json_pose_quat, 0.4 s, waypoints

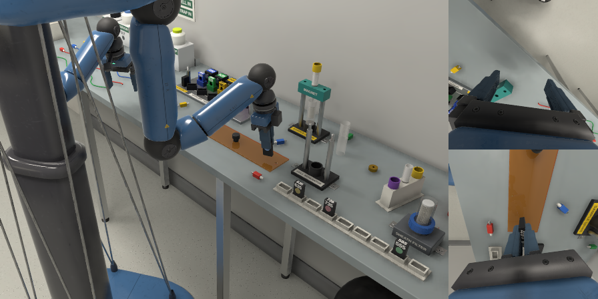R 294 -451 71, 9 -11 -99, 97 -23 11, 11. L 504 117 86, 15 -4 -99, 0 100 -4, 94. Base. Camera -845 -616 824, 80 21 -56, 26 -97 0
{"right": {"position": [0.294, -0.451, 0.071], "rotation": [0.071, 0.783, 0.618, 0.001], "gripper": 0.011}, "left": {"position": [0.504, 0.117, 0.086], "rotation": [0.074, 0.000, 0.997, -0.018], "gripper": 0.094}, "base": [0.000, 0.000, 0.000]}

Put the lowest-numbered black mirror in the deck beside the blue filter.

{"right": {"position": [0.406, -0.351, 0.070], "rotation": [0.068, 0.740, 0.669, 0.011], "gripper": 0.000}}
